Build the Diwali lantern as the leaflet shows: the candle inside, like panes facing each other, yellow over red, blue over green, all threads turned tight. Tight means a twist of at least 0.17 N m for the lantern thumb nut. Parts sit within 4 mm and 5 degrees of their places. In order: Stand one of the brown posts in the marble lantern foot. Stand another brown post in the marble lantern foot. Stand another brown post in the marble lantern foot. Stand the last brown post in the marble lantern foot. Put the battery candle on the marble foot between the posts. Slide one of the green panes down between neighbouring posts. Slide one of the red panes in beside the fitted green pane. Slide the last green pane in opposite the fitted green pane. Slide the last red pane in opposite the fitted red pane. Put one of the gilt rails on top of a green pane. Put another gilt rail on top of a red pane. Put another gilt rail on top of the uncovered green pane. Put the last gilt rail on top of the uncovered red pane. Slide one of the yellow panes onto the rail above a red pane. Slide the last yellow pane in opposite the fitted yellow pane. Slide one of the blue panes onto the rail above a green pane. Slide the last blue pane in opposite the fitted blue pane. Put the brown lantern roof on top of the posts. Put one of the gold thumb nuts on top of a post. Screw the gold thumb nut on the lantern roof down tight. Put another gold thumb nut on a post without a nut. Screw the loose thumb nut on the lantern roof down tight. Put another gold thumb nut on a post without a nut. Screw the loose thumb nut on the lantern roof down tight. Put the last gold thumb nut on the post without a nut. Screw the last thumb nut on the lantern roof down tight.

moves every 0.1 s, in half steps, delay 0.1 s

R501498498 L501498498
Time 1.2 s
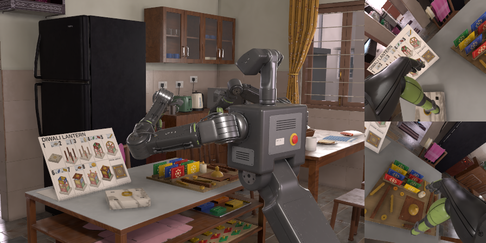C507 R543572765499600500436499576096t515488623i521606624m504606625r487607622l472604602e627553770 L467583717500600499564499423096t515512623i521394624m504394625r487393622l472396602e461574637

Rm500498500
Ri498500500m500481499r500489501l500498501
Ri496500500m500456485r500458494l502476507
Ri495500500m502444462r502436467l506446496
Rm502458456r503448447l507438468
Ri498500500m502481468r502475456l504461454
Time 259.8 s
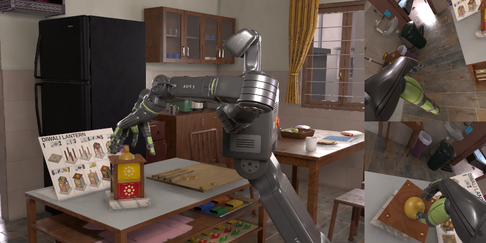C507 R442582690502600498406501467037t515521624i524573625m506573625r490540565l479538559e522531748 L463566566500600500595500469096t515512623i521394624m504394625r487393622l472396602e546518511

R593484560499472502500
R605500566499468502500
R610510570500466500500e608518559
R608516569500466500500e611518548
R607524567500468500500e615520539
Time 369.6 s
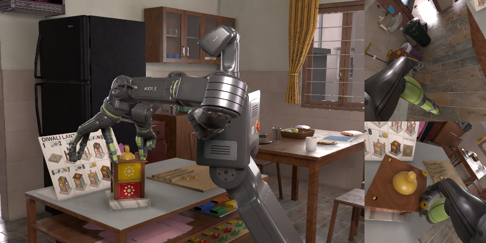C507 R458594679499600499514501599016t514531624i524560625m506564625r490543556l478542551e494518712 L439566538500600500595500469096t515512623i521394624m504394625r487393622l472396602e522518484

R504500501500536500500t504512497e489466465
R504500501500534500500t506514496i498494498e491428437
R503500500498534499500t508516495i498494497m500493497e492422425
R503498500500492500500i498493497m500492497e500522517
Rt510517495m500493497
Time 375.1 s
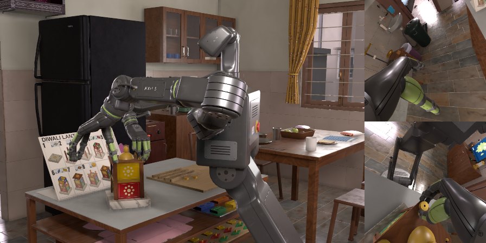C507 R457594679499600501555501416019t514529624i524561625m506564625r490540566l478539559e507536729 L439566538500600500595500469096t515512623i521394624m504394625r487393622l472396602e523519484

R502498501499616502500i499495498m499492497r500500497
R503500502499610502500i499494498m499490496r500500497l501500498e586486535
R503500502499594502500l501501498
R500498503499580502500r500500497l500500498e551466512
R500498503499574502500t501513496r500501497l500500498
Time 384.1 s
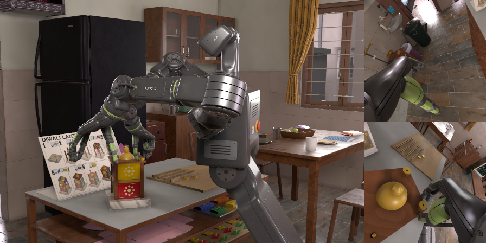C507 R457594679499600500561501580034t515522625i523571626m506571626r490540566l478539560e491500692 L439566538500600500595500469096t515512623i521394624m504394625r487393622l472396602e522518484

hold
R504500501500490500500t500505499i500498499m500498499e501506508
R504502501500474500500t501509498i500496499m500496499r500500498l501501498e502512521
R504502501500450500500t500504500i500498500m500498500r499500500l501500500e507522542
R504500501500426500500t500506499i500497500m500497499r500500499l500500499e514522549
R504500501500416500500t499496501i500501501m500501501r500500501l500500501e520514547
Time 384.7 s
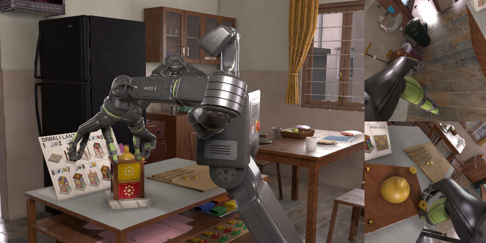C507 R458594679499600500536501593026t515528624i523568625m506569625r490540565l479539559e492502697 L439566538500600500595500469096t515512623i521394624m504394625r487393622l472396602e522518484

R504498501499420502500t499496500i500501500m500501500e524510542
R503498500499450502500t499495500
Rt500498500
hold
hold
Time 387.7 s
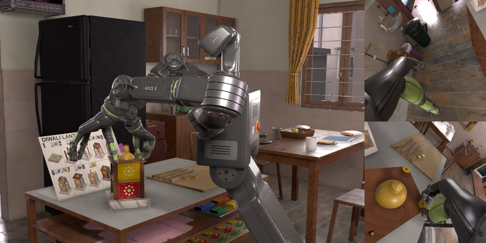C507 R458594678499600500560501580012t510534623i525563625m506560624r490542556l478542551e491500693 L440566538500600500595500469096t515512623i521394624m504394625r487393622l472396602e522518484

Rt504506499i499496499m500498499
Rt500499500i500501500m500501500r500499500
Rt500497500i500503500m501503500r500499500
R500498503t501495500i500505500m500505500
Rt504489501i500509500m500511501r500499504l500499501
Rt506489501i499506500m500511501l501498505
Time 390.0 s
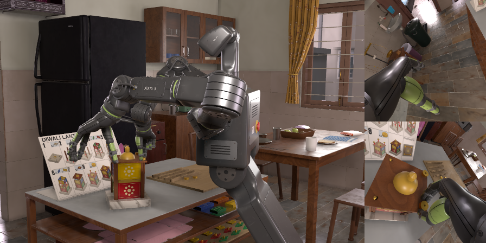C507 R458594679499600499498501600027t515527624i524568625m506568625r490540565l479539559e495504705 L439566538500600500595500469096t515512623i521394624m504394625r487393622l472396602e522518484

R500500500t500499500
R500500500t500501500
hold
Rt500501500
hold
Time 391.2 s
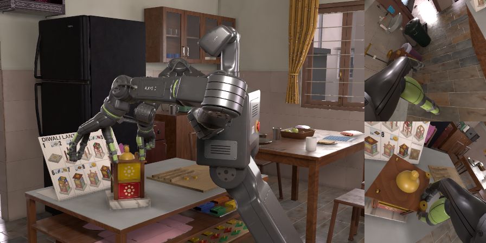C507 R458594679499600500492500600028t515525625i524568625m506569625r490540566l479539559e496505706 L439566538500600500595500469096t515512623i521394624m504394625r487393622l472396602e522518484

Rt500504500i500496500m500495500r500500501l500500501
Rt500497501m500496501l500500501
Rm500502501r500500501
Ri500496500
Rt500510498i499497499m500495498r500500499l500500499
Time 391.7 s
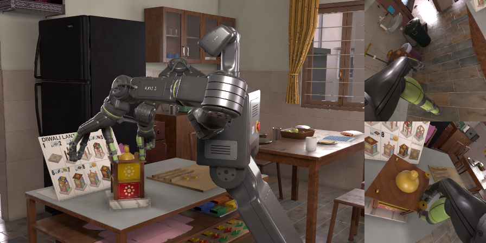C507 R458594679499600500492500600021t515527625i524563625m506564626r490540567l479539560e496505706 L439566538500600500595500469096t515512623i521394624m504394625r487393622l472396602e522518484

Rt502522493i498492497m500488496r500500497l501500497
Rt503531488i498488495m499484494
R503498502500504500500t502521493i498491497m499490496r500500497
R503498502500522500500t501518494r500500497l501500497
R505496504499540502500m500491497r500500497
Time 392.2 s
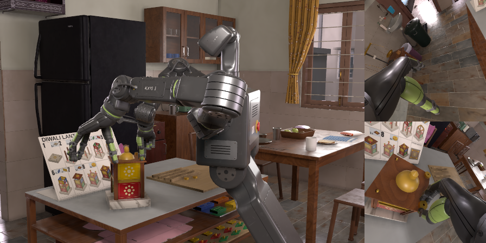C507 R458594679499600500493500600015t515531624i524561625m505562625r490540564l479539557e496505706 L439566538500600500595500469096t515512623i521394624m504394625r487393622l472396602e522518484

R505498504500546500500t503519494r500500497
R503498502500544500500t505520493i499491497m500490496r500500497l500500498
R503498500500542500500t507523492i499490497m500488495l500500498
R503498500498538499500t509526490i498489496m500486493r500501497l500500498
R503498500498526499500t511527490m500485493l500501498e495502494
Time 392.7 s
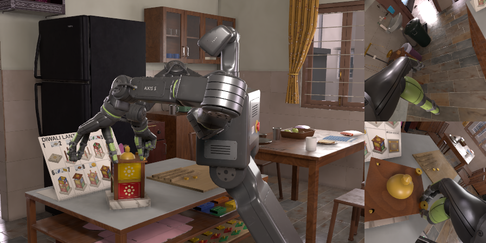C507 R458594679499600500531500595015t510531623i524560624m506563625r491540559l479539554e492508704 L439566538500600500595500469096t515512623i521394624m504394625r487393622l472396602e522518484

R504496501499516502500
R504496501499512502500t512527490r499501499
R503498500500510500500e496488485
R503498500500510500500t513527489r499501499l500501499e497472470
R502498501500512500500e499468467
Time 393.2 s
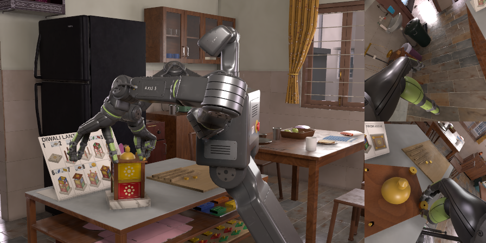C507 R458594679499600500546501589015t510532624i524560625m507563625r490541557l479540552e491508702 L439566538500600500595500469096t515512623i521394624m504394625r487393622l472396602e523518484

R502498501500512500500e500476473
R502496501500512500500t514527489i497488495r500502499e498484479
R503498502500512500500e498486482
R503498502499512502500e498486482
R502498501500498500500e499504504
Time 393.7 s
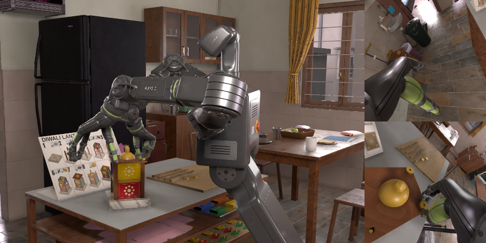C507 R458594679499600500555501584015t511532624i524560625m507563625r490543556l478541551e491502695 L439566538500600500595500469096t515512623i521394624m504394625r487393622l472396602e522518484

hold
Rt514527488m498485492l500501500
hold
hold
Rt509518494i498492497m501490496
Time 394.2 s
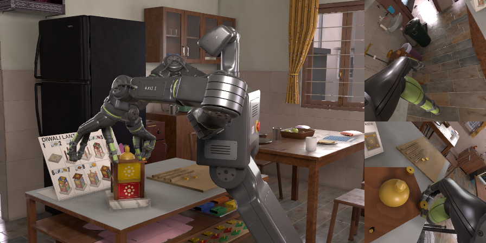C507 R458594679499600500553501585015t513532624i524561624m505562625r490543556l478542551e491502696 L439566538500600500595500469096t515512623i521394624m504394625r487393622l472396602e522518484

R504496501t501504499i500498499m501498499e500506507
R504494501500500500500t498499500i500502500m501502500
R504494501t498497500i500503500m500504500
R504494498499500502500t500493500i500506500m500506500r500499501l500499501
Rt502491500i499509500m500508500r500498503l501497503
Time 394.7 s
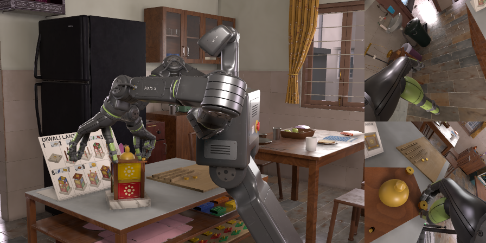C507 R458594679499600500553500585020t512529624i524563625m505564625r490543556l478542551e491503697 L439566538500600500595500469096t515512623i521394624m504394625r487393622l472396602e522518484

Rt502494500i499507500m501505500r500496505l500499503
Rt502498501i500504501r500498506l501498506
hold
Rr500499503l500500503
Rt501500500r500500502l500500502
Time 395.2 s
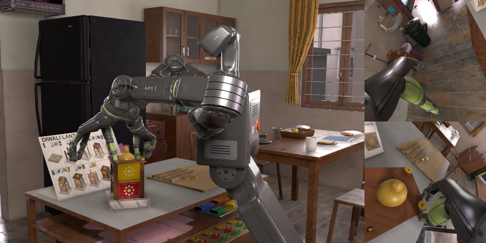C507 R458594679499600500553501585034t514522624i524572625m506571625r490540562l479539557e491503697 L439566538500600500595500469096t515512623i521394624m504394625r487393622l472396602e522518484

R502500501r500500502
hold
Rr500500502l501500501
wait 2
R503478500t500499500i500501500m500501501e508494506
R506458505e518492520
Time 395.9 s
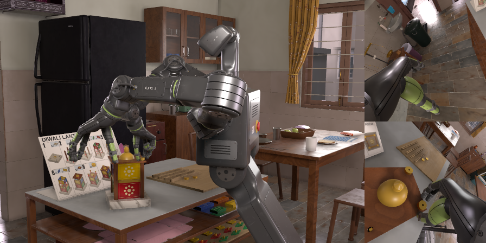C507 R458594679499600499553501585034t515522624i524572626m506571625r490540566l479539559e491503697 L439566538500600500595500469096t515512623i521394624m504394625r487393622l472396602e522518484

R521456535m500501500
R536470570
R548488597
R556502607
R558514611e577526588
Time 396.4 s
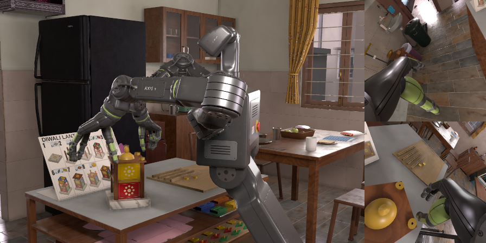C507 R464586691499600499553501585036t515521624i524573626m506572625r490540566l479539559e502500709 L439566538500600500595500469096t515512623i521394624m504394625r487393622l472396602e522518484

R558520611e584554595
R556528610501498498500e591570593
R555534609e593578580
R554540606e597586568
R555546604e596586552
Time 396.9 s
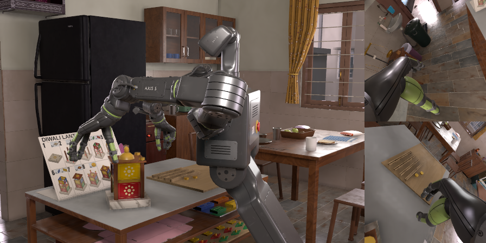C507 R479592722499600499552502585036t515521624i524573626m506572625r490540566l479539559e526514734 L440566538500600500595500469096t515512623i521394624m504394625r487393622l472396602e522519484

R554550603e590578536
R551556601e588572524
R549560600502498501500e577566513
R547564598e567552506
R547568596
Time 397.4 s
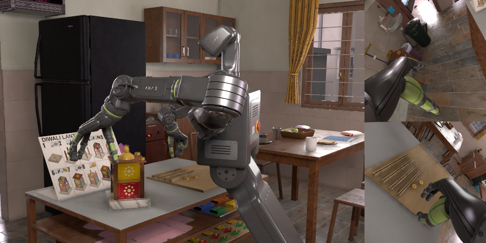C507 R493607750499600499552502585036t515521624i524573626m506572625r490540566l479539559e551535743 L440566539500600500595500469096t515512623i521394624m504394625r487393622l472396602e522518484

R545572592
R542570585
R535568575
R520558547
R508544520e488516499
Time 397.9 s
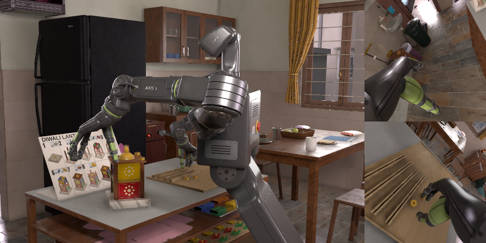C507 R505626773499600499552501585036t515521624i524573626m506572625r490540566l479539559e559541743 L440566539500600500595500469096t515512623i521394624m504394625r487393622l472396602e522518484

R499522504e493512500
R500506500
hold
hold
hold
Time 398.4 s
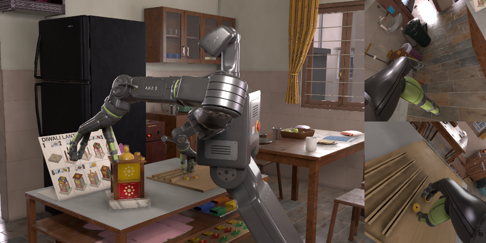C507 R506632776498600500552501585036t515521624i524573626m506572625r490540566l479539559e557544743 L440566539500600500595500469096t515512623i521394624m504394625r487393622l472396602e522519484

hold
R497498498
R495498496
hold
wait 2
R501510498
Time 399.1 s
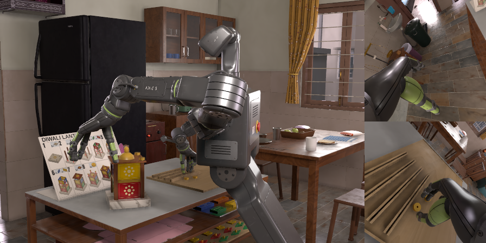C507 R505632776498600500552501585036t515521624i524573626m506572625r490540566l479539559e557544743 L440566539500600500595500469096t515512623i521394624m504394625r487393622l472396602e522519484

R501520498
R500524500
R502526501
R502526501
R500522500
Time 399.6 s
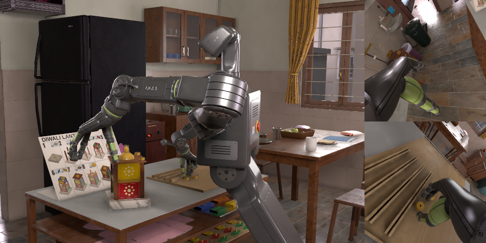C507 R505638776498600500552501585036t515521624i524573626m506572625r490540566l479539559e554545743 L440566539500600500595500469096t515512623i521394624m504394625r487393622l472396602e522519484

R500512500
R501502498
hold
Ri499500500
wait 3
Ri500499500
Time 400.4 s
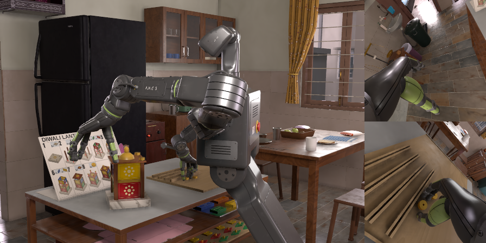C507 R505641776498600500552501585036t515521624i523572626m506572625r490540566l479539559e552546743 L440566539500600500595500469096t515512623i521394624m504394625r487393622l472396602e522519484

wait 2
Rt500505500i500494500m500495500
hold
Rt500505500i500494500
Rt500505500i500494500m500495500
Rt500505500i500494500
Ri500493500m500495500
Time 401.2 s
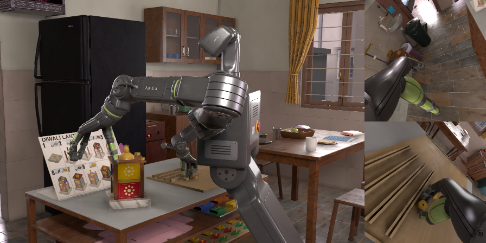C507 R505641776498600500552501585023t515528625i524565626m506566625r490540566l479539559e553546743 L440566539500600500595500469096t515512623i521394624m504394625r487393622l472396602e522519484

Rt500500499m500495500
Rt500499500i500499499m500495500
Rt500505499i500496499m500500499
Rt501511498i499495499m500500499r500501498l500500499
R502500501t501514497i499494499m500499499r500500497l500500497
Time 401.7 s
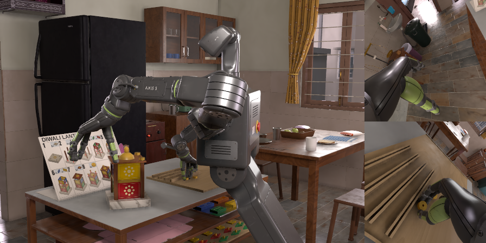C507 R505641776498600500552501585019t515528625i524561626m506562625r490540566l479539559e552546743 L440566539500600500595500469096t515512623i521394624m504394625r487393622l472396602e522519484

Rt502513497i499494498m500496499
R503494500i499493498m500495498r500500497
R501480498r500500497l501501498 L500498500
R500462500l501501498
R500448500r500500497l501501498
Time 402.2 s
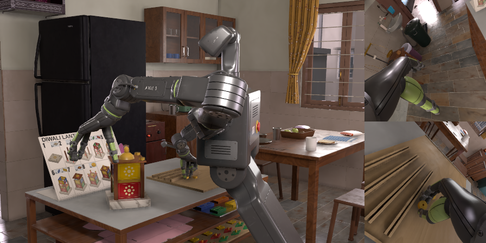C507 R505638776498600500552501585017t515530625i524561626m507563625r490540561l479540556e554546743 L440566539500600500595500469096t515512623i521394624m504394625r487393622l472396602e522519484

R500448500l500500498
R500458500
R500474500r500501497l500500498
R498488499
hold
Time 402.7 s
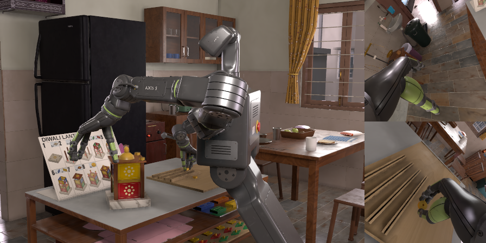C507 R506628776498600500552501586017t515530625i524561626m507563625r490540558l479540553e560543743 L440566538500600500595500469096t515512623i521394624m504394625r487393622l472396602e522519484

Rr500501499l500501499
hold
B502504500
Ri498493497r499501499l500501499 B507515500
B513529500
B518540501
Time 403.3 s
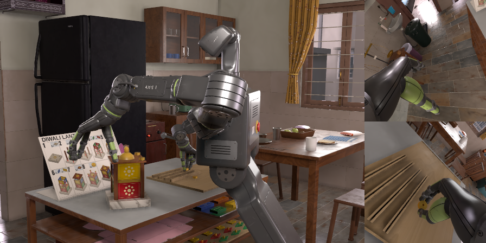C507 R504629775498600499552502585017t515530625i524561626m507563625r490542556l478541551e558543741 L439565538500600499595500469096t515512623i521394624m504394625r487393622l472396602e520519481

B520544501
B518540501
B513529500
Rt503513496i499493498r500501500 B506513500
hold
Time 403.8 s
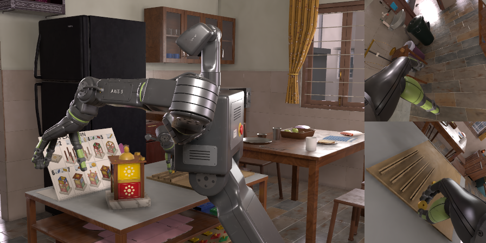C507 R486627756499600501552500586017t515530625i524561626m507563625r490542556l478542551e542543724 L421567518501600501595500469096t515512623i521394624m504394625r487393622l472396602e506519465

hold
hold
hold
R491492491
hold
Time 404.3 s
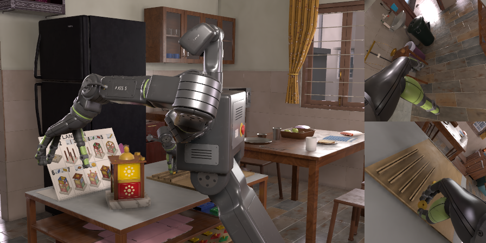C507 R488628758498600499552501586017t516530624i524562626m507563625r490543556l478542551e542543724 L423565520500600500595500469096t515512623i521394624m504394625r487393622l472396602e505519465

Rt501512497
hold
hold
R491480499500492500500
R477460494500480500500
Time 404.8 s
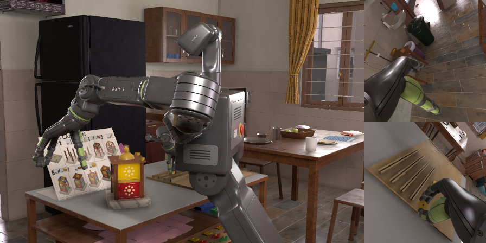C507 R488628757498600500552501586017t515530624i524562626m507563625r490543556l478542551e542543724 L423566520500600500595500469096t515512623i521394624m504394625r487393622l472396602e505519465

R455454490500462500500
R438458487500444500500
R429458486502436501500
R429460486502434501500
R430460484499434502500
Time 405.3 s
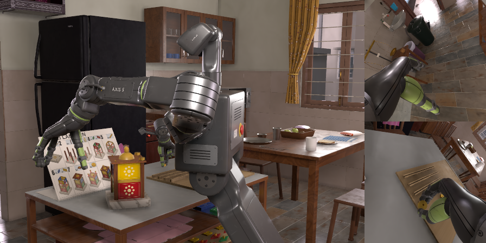C507 R475617755499600500514500599017t515530624i524562626m507563625r490543556l478542551e544542724 L422566519500600500595500469096t515512623i521394624m504394625r487393622l472396602e505519465

R432460481499434502500
R435462478502434501500
R440464474502436501500
R445466470499436502500
R446466469499434502500e497488500 Le500500500
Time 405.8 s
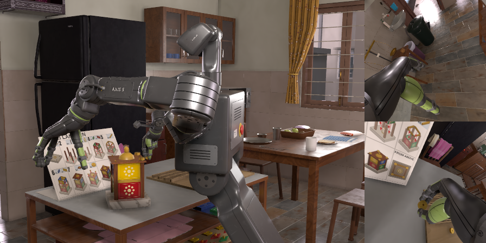C507 R457607749499600500454500589017t515530624i524562626m507563625r490543556l478542551e544541724 L422566520500600500595500469096t515512623i521394624m504394625r487393622l472396602e505519465

R450468466500434500500
R454468462500434500500
R459470458499434502500
R462470457500434503500
R464472454502434501500
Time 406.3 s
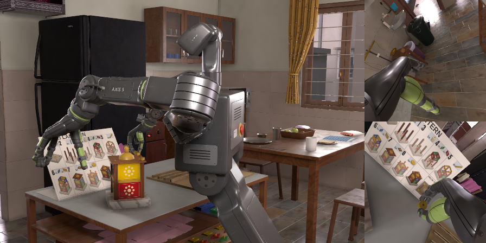C507 R444599739499600499411500545017t515530624i524562626m507563625r490543556l478542551e541539724 L422566520500600500595500469096t515512623i521394624m504394625r487393622l472396602e505519465

R466474451500434500500
R470474446499434502500
R472474443499434502500
R476476441500434500500e460492498
R481478437500434500500e455492497
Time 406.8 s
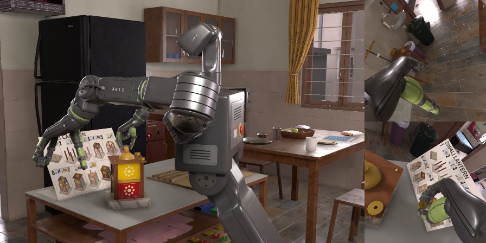C507 R434592726499600499401498485017t515530624i524562626m507563625r490543556l478542551e533537724 L422566520500600500595500469096t515512623i521394624m504394625r487393622l472396602e505519465

R484478434500434500500e452494495
R486480433500434500500e449494492
R490480429499434502500
R494480426499434502500
R499484423500434500500
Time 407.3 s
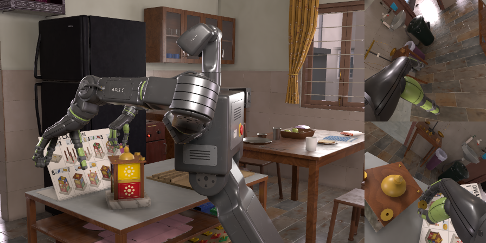C507 R430586707499600498428498430017t515530624i524562626m507563625r490543556l478542551e520536723 L422566519500600500595500469096t515512623i521394624m504394625r487393622l472396602e505519465

R503486418500434500500
R504486416500436500500e447492481
R505486415500436500500e442492478
R508488414500434500500e440492474
R507494419500438500500
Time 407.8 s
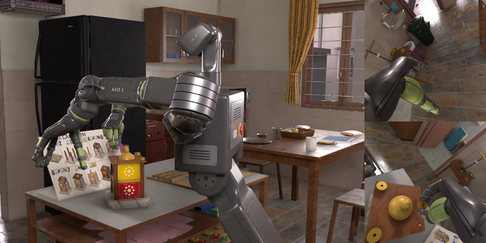C507 R430583685499600499482499402017t515530624i524562626m507563625r490543556l478542551e505535718 L422566519500600500595500469096t515512623i521394624m504394625r487393622l472396602e505519465

R505510442500458500500
R505524469500478500500
R505520489498490499500t500512496
hold
hold
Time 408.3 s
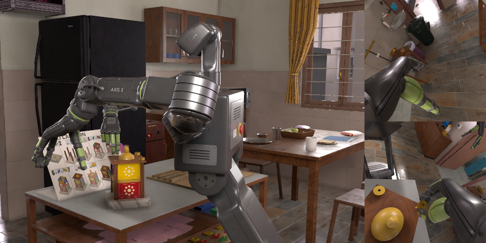C507 R431586672500600499517499401017t515530624i524562626m507563625r490543556l478542551e495536713 L422566519500600500595500469096t515512623i521394624m504394625r487393622l472396602e505518465

hold
R502498501
R502502501
R502506501
R502510501
